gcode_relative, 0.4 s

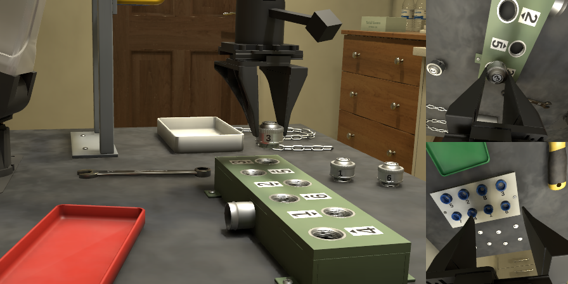R 397 -296 117, 0 1 -100, -4 100 1, 75. L 397 156 85, 0 0 -100, -99 -11 0, 31. Camera 216 -499 206, 17 96 -20, 99 -17 2

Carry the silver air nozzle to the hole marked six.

T2 G91 G1 X-9.7 Y-68.4 Z7.8 A0.1 B-0.5 C-11.0 S27.4
